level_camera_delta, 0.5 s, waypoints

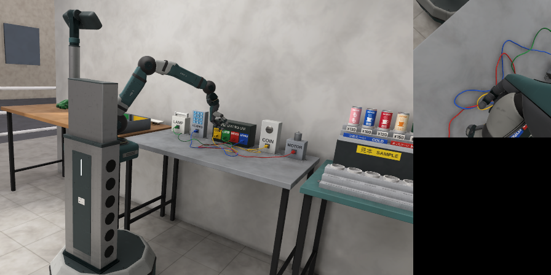R 130 318 1749, 78 58 -24, -40 75 52, 21, tips 15 22 124, 15 71 125, 7 43 74. Base. Camera 1293, 2 22 98, 100 -9 0

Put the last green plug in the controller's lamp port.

done
